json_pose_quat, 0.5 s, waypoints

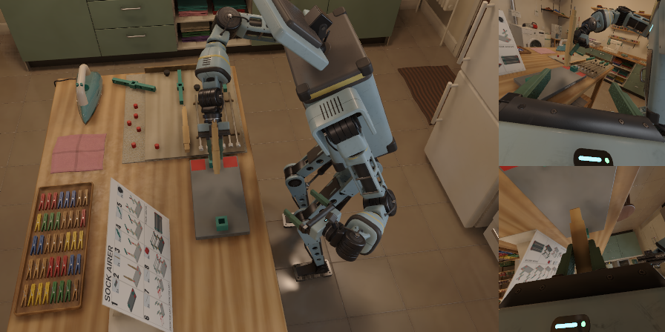R 467 163 154, -1 71 -71, -100 -1 0, 26. L 215 422 186, 56 -83 -1, -83 -56 0, 110. Base. Camera 510 1272 1384, -10 -65 -76, -99 13 2
{"right": {"position": [0.467, 0.163, 0.154], "rotation": [0.270, -0.657, 0.649, 0.271], "gripper": 0.026}, "left": {"position": [0.215, 0.422, 0.186], "rotation": [0.330, 0.626, -0.334, 0.622], "gripper": 0.110}, "base": [0.000, 0.000, 0.000]}

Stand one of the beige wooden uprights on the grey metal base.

{"right": {"position": [0.468, 0.163, 0.154], "gripper": 0.000}, "left": {"position": [0.214, 0.422, 0.185]}, "base": [-0.001, 0.083, 0.001]}
